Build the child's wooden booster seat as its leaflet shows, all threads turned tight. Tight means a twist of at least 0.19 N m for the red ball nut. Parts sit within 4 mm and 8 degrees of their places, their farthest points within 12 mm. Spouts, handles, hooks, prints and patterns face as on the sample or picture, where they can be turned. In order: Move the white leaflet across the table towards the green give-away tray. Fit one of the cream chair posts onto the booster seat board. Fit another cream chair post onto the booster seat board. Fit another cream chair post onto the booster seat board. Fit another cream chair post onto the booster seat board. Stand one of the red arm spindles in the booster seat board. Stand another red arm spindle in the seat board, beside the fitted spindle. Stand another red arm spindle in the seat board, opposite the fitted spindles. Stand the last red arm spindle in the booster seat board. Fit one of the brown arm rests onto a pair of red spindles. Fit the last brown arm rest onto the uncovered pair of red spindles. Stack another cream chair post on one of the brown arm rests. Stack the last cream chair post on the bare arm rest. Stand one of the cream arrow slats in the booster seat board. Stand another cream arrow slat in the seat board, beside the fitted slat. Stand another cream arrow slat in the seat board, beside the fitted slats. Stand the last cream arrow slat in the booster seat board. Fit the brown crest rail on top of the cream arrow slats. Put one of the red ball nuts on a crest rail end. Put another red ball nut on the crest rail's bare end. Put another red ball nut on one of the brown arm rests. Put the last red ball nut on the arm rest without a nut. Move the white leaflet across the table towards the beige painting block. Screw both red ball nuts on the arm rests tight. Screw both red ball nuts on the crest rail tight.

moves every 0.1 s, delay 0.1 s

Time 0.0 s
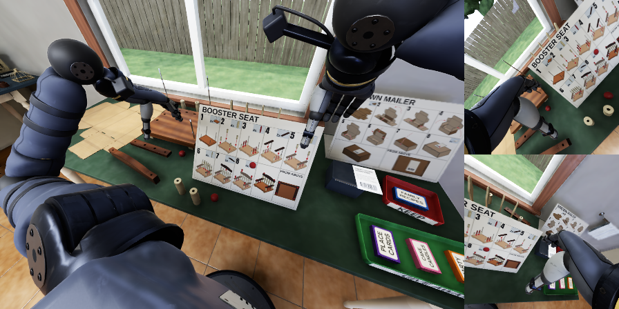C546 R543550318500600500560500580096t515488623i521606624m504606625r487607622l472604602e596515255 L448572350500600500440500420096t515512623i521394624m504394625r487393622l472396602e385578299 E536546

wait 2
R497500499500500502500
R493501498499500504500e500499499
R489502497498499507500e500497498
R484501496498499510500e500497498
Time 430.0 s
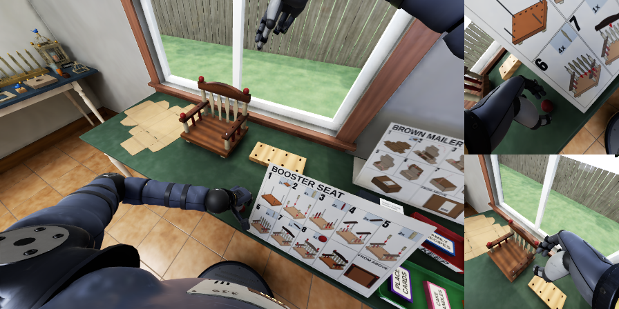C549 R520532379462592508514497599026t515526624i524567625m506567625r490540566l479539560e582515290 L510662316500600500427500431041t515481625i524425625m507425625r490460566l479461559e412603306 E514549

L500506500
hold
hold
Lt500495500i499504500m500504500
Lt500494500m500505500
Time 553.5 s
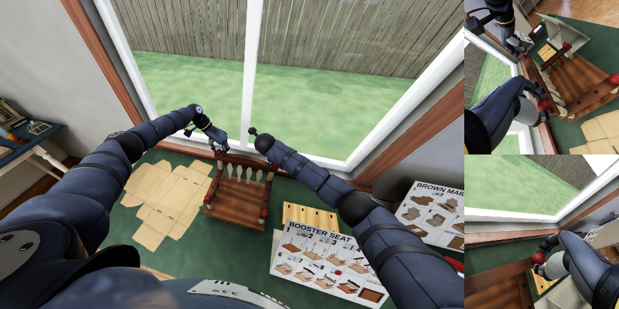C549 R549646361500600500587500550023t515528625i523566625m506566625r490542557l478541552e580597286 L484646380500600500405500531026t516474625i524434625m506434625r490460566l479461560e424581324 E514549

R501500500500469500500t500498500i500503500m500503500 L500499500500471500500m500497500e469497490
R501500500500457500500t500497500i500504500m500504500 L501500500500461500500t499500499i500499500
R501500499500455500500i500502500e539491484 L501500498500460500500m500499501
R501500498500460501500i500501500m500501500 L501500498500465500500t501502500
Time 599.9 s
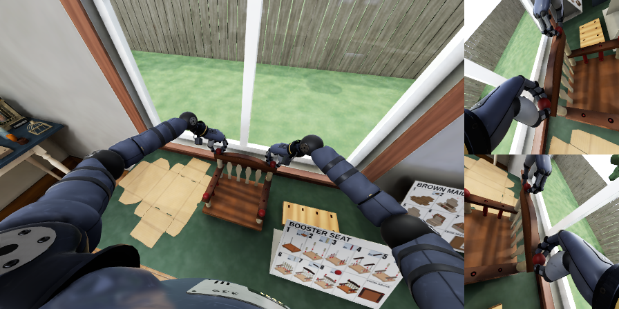C549 R548646361500600500439500580020t512528624i525563624m505565624r490541557l479540552e600599273 L483646383500600500404500472021t518470623i524434625m506434624r490459558l479460552e412589316 E514549

R501500501500516500500t507527490i497490497m500489496r499501499 L502500499500516500500t499467484m499515493r499499499l500499499
R501500502500513500500t509525491i497491497l500501499 L502499499500513500500
R501500502t510524492i497492497m499489496r500502499 Lt496468485r500499499
Rt512523493i498493498e501497501
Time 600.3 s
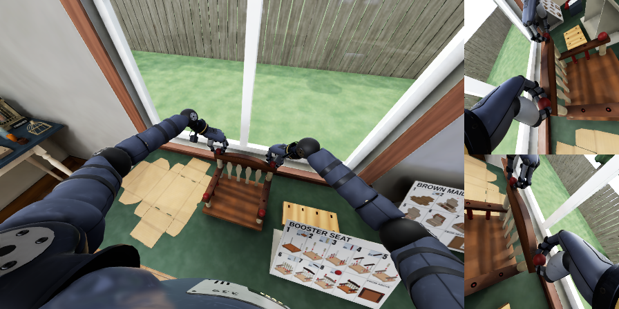C549 R548646361499600500455500589021t509528623i524562624m506566624r490542556l478541551e600601271 L483646383500600501401500490020t521469623i524433625m505435624r490458556l478459551e416589318 E514549

Rt513523493m499490497 Lt495469486m501514494r500498499
Rt514525492m499489497
Rt514526491i498492497m499489496 L502499499499502499500t494469486
hold
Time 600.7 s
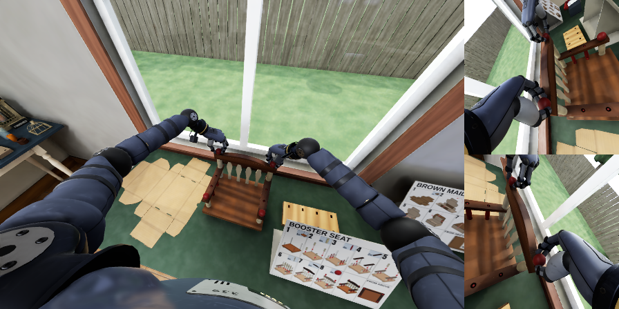C549 R548646361499600500455500589022t513528624i524563625m506566625r490543556l478542550e600600271 L483646383500600500400500490020t521469623i524433625m505435624r490457556l478458551e416589318 E514549

Lt492470486
Rt502513497i499496499m500494498 Lt495484494i499509497m501507497
Rt496499500i500500501m500500501 Lt501500500i500501500m500501500
Rt496498500i500502500m500502500 Lt500501500i500498500m500499500
Rt497497500i500503500m500503500 Lt500502500i500497500m500497500
Rt498497500i500504500m500504500 L502500499500501500500t499502500i500496500m500496500
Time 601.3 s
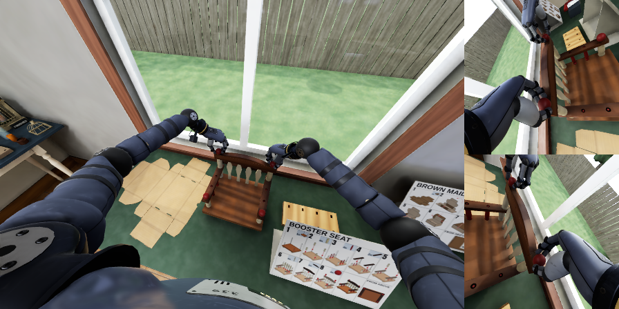C549 R548646361499600500455500589025t515525624i524564625m506567625r490543556l478542550e600600271 L483646382500600500400500491024t522472623i524432625m504434624r490457556l478458551e417589318 E514549

Rt499495500i500506500m500505500r500499502l500499501 Lt499502500m500496500
Rt500496500m500503500r500497504l501498505 Lt499502500i500499500m500498500
Rt501498500i500504500r500499505l500499504 Lt500501499i500501500m500501500
Rt501500500r500499503l501498504 Lm500501500
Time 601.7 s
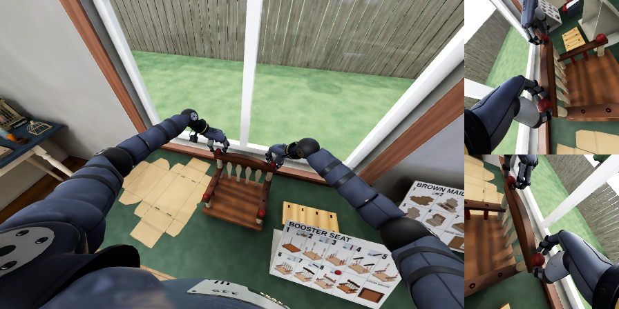C549 R548646361499600500456500590035t514521624i524570625m506572625r490541559l478540553e600600271 L483646382500600500400500491031t521475623i524429625m504430624r490457556l478458551e416589318 E514549

Rr500501504l501499504
Rl501499504
Rr500501503l500501503
Rr500500502l500500502
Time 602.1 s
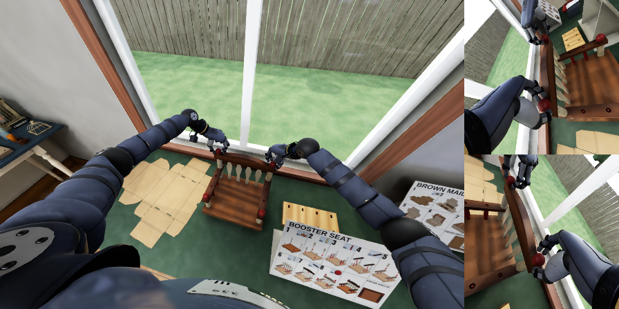C549 R548646361500600500456500590035t515521624i524571625m506572625r490542563l479539558e600600271 L483646382500600500400500491030t521475622i524430625m505431624r490457556l478458551e416589318 E514549

Rl500500501
Rr500499501
Rr500499501 Lt498502501i500499500m500499500r500502502l500501501
Lt496503502m501498501r500501504l501503503
R500501499r500499501 Lt495503502m501498501r500502507l501502505
Li500499500m501498501l500501503
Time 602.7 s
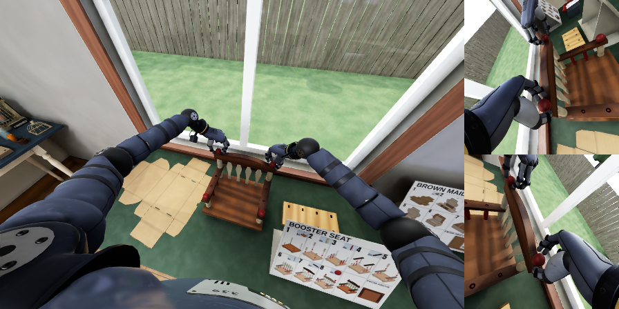C549 R548646361500600500456500590035t515521624i524571625m506572625r490541566l478539559e600600271 L483646382500600500400500491033t518477624i524429625m505430625r490458558l479460553e416589318 E514549

Lr500501503l500500502
Lt499500500m501499500r500500502l500500502
Lt499500500r500500502
R500498500 L500498500r500500502
R500490500 L499490500r500500502l501500502
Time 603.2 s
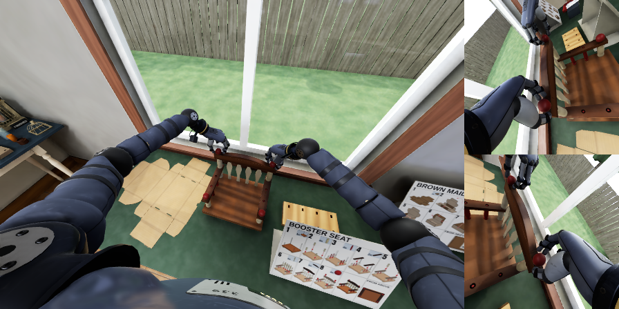C549 R548646361500600500456500590035t515521624i524571625m506572625r490540566l478539559e600601271 L483646382500600500400500491035t515478625i524428625m506428625r490459564l478461557e417589318 E514549

R502481499 L499480500
R508475491 L500469499r500501501
R515474481 L500460497t500504500i500496500m500496500r500501501l500500501
R525484470 L498456489t500512500i500487500m500487500e483481500
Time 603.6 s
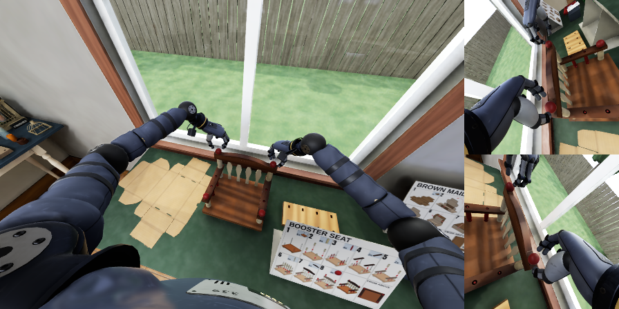C550 R551636357500600500456500590035t515521624i524571625m506572625r490540566l478539559e606597268 L483633382500600500400500491037t515479625i524428625m506427625r490460566l479461559e414584318 E514549

R532495462 L496459479t500517500i500483500m500483500
R534500459 L493468469
R533501459 L491477466
R532507461 L492485472
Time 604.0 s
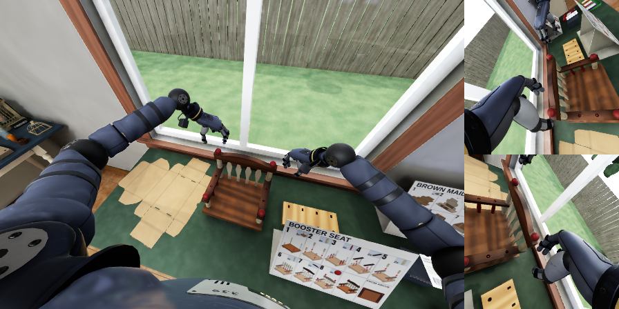C549 R564635342500600500456499590035t515521624i524571625m506572625r490540566l478539559e616596256 L480620372500600501400500491068t515495625i524412625m506411625r490460566l479461559e404579316 E514549

R529516464t500496500i499505500m500505500 L495491482
R523527473t500487500i499514500m500513500 L498496492
R516535483t500484500i500517500m500517500
R509532492
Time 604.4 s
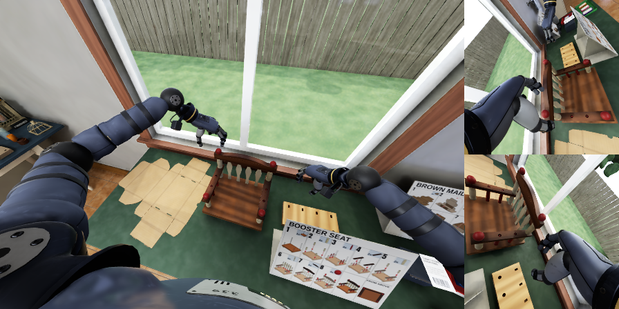C549 R576646328499600500456500590057t515511624i524583625m506583625r490540566l478539559e625594236 L479616365500600500400500491071t515496625i524411625m506411625r490460566l479461559e398578312 E514549

R503522498i500506500
R499510500
R499503499
R500500499
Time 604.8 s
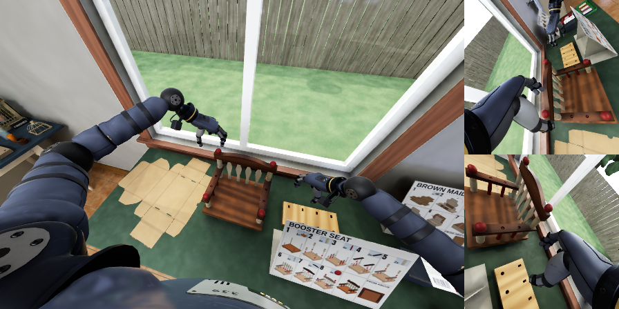C549 R576652327499600500456500590070t515505624i524589625m506589625r490540566l478539559e624595235 L479617365500600500400500491071t515496625i524411625m506411625r490460566l479461559e398578312 E514549

hold
hold
hold
hold
R500499501
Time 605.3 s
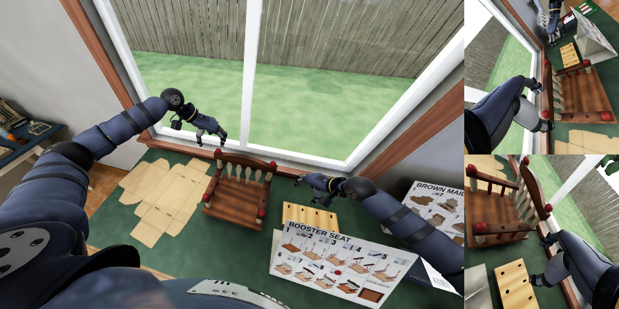C549 R576652327500600500456500590070t515505624i524589625m506589625r490540566l478539559e624595235 L479616365500600500400500491071t515496625i524411625m506411625r490460566l479461559e398578312 E514549

hold
hold
hold
hold
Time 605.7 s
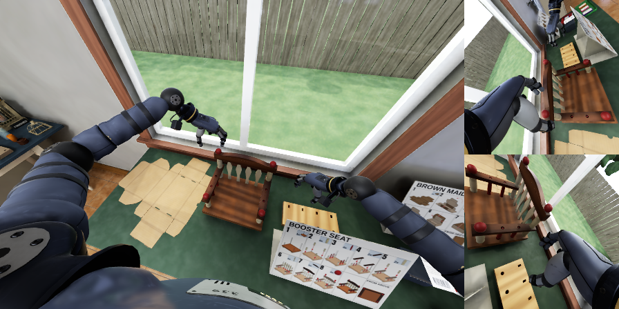C549 R577652327500600500456500590070t515505624i524589625m506589625r490540566l478539559e624595235 L479616365500600500400500491071t515496625i524411625m506411625r490460566l479461559e398578312 E514549

hold
hold
hold
hold
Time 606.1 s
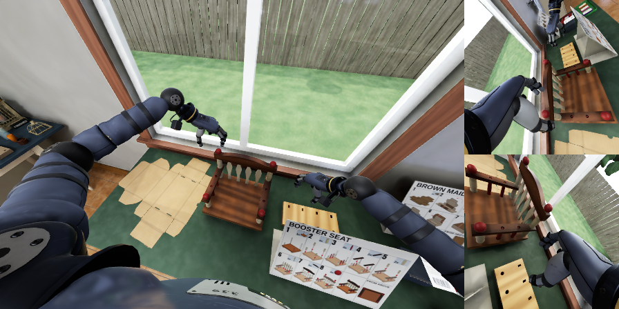C549 R577652327500600500456500590070t515505624i524589625m506589625r490540566l478539559e624595235 L479616365500600500400500491071t515496625i524411625m506411625r490460566l479461559e398578312 E514549

done
